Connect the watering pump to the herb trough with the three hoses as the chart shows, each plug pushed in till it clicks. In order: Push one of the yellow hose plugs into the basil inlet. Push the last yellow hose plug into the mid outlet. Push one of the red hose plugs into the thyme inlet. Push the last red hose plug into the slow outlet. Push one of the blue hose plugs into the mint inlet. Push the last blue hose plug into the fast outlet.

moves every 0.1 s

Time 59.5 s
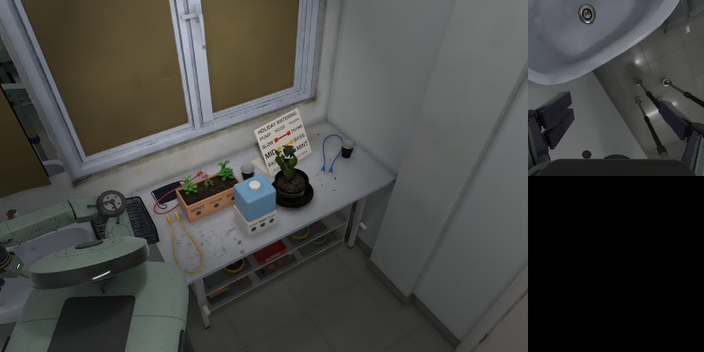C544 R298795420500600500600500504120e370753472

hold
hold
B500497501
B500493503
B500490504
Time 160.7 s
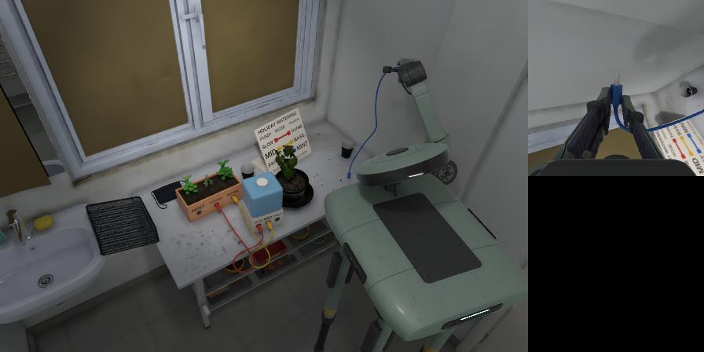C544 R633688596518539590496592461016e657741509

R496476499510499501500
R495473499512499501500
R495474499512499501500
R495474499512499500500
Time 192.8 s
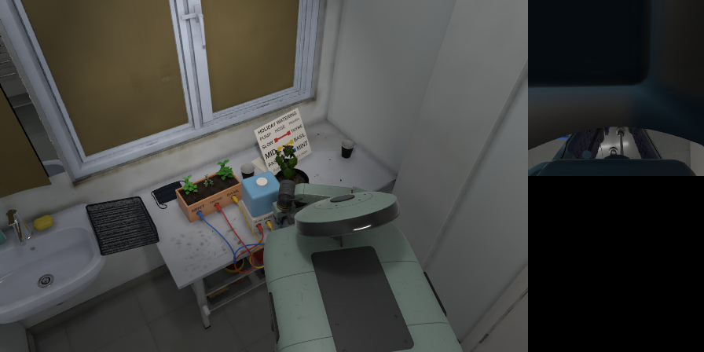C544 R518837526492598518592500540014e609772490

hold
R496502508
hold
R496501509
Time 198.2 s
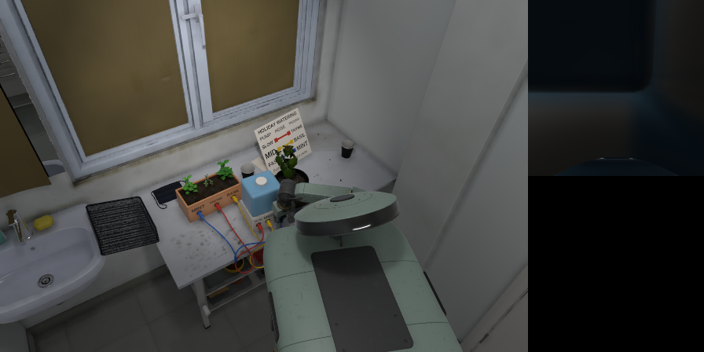C544 R518838529490598518589501545014e609773490

R501500499
hold
hold
hold
R500500499500500500515
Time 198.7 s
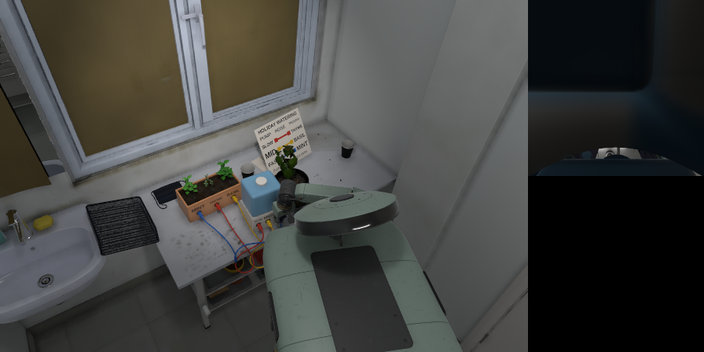C544 R518838529490598519589501545014e610773490

hold
hold
hold
hold
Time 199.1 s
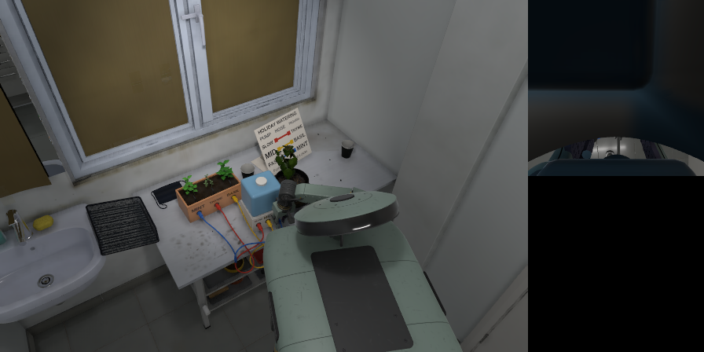C544 R518838529490598519589501545029e610773490

hold
R501495499
R502486496
R504474492
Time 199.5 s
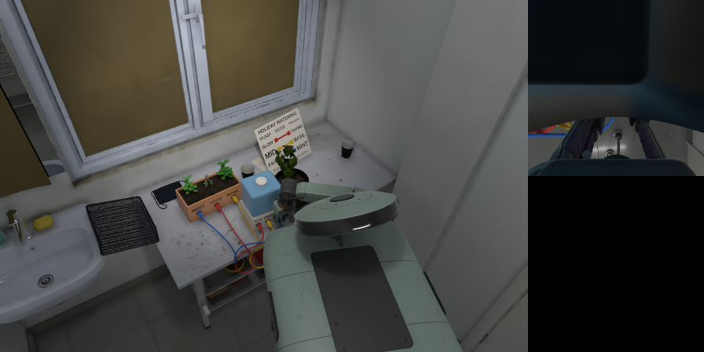C544 R518834527490598519589501545029e610771489

R506463488
R508456485500500500510
R509451482
R510452481500500500518
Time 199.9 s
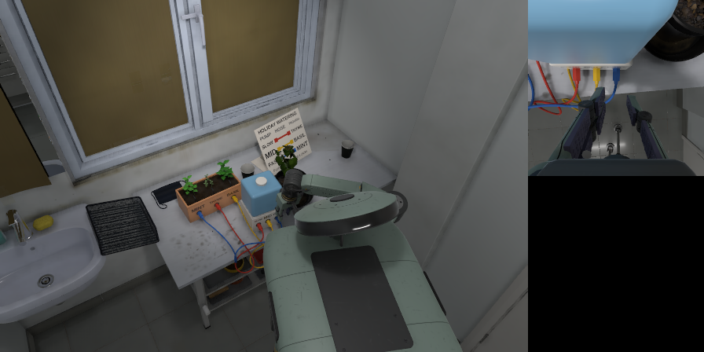C544 R522815520490598519589500545036e614762483

R509457482
R507467486499500500510
R505477490
R503487495
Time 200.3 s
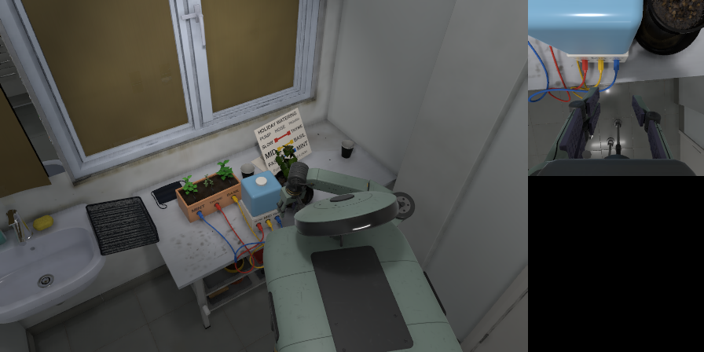C544 R525802515490598519589501545050e616756477

hold
hold
hold
hold
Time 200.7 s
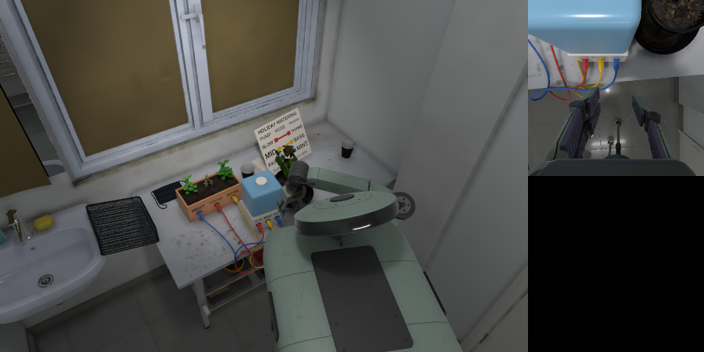C544 R525801515490598519589501545050e616756477

hold
hold
hold
hold
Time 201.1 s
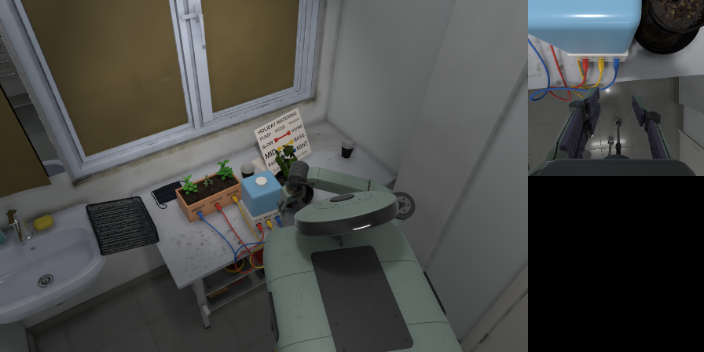C544 R525801515490598519589501545050e616756477

hold
hold
hold
hold
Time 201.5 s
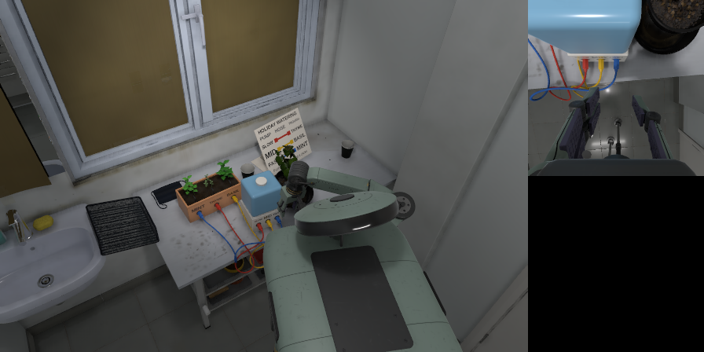C544 R525801515490598519589501545050e616756477

done
